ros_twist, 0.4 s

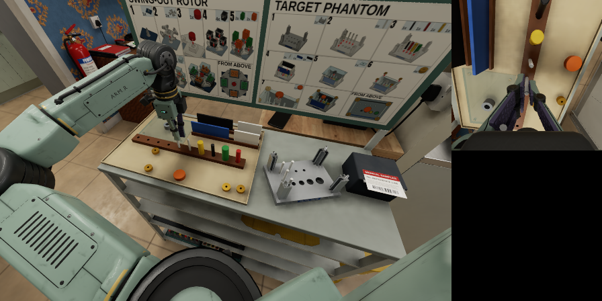R 707 -53 947, 0 0 -100, -86 51 0, 7. Base. Head -23 47. Camera 230 -31 1347, 63 -27 -73, -39 -92 0

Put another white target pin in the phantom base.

twist: {linear: {x: -0.048, y: -0.064, z: 0.198}, angular: {x: 0.00, y: 0.00, z: 0.00}}
gripper: {position: 0.000}
cmd_vel: {linear: {x: 0.000, y: 0.000}, angular: {z: 0.000}}
head: {pan: 0.00, tilt: 0.00}
